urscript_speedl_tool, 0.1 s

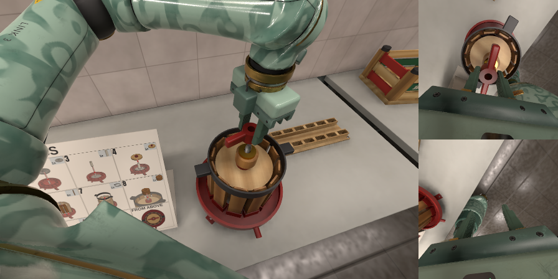R 435 329 75, 0 100 0, 90 0 -44, 60. L 85 291 249, -1 100 0, 49 1 -87, 35. Base. Head 25 52. Camera 1434, 0 79 62, 100 0 0

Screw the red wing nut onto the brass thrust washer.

speedl(in_tool([0.000, 0.000, 0.000, 0.00, 0.00, 0.00]), a=5) # right
rq_move(116) # right
speedl(in_tool([0.004, 0.016, 0.039, 0.02, 0.00, 0.11]), a=5) # left
rq_move(196) # left
set_base([0.000, 0.000, 0.00])
set_head([0.00, 0.00])
